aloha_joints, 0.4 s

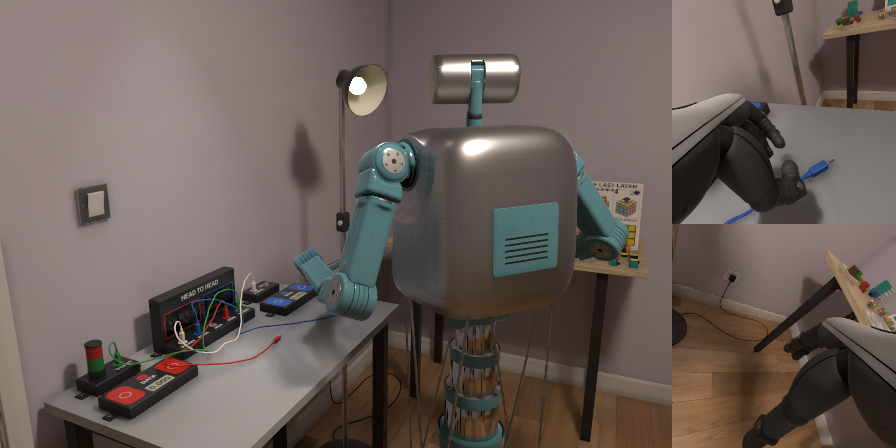R joints -14 38 -7 104 21 -43 20, 367 -360 -12, 0 0 -100, 100 0 0, 96, tips 15 -12 123, 21 106 124, 4 106 125. L joints -15 22 6 114 52 -53 -3, 370 237 66, 4 -47 -88, -99 9 -10, 10, tips 18 -29 106, 17 -65 108, 7 -44 74. Torso joints 378. Base. Camera -1035 806 657, 90 -37 -23, -38 -92 -1
[-0.266, 0.378, 0.111, 1.985, 0.908, -0.930, -0.054, 0.11, 0.018, -0.029, 0.106, 0.017, -0.065, 0.108, 0.007, -0.044, 0.074, -0.248, 0.662, -0.115, 1.810, 0.374, -0.753, 0.348, 1.00, 0.015, -0.012, 0.123, 0.021, 0.106, 0.124, 0.004, 0.106, 0.125, 0.378, 0.000, 0.000, 0.000]

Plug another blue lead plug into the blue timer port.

[-0.292, 0.340, 0.126, 1.852, 1.097, -0.886, -0.079, 0.10, 0.017, -0.030, 0.107, 0.017, -0.065, 0.108, 0.007, -0.044, 0.073, -0.248, 0.662, -0.115, 1.810, 0.374, -0.753, 0.348, 1.00, 0.015, -0.012, 0.123, 0.021, 0.106, 0.124, 0.004, 0.106, 0.125, 0.378, 0.000, 0.000, 0.000]
